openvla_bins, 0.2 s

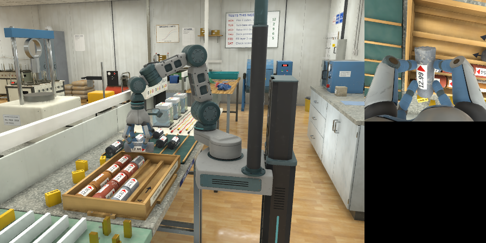R -192 97 1351, 1 97 24, -77 16 -62, 55, tips 0 -37 156, 37 0 157, 0 37 156, -37 0 156. Base. Camera 537, -1 -97 -24

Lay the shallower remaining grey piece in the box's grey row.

132 135 101 126 61 113 64 128 128 128 128 128 128 128 128 128 128 128 128 128 128 128
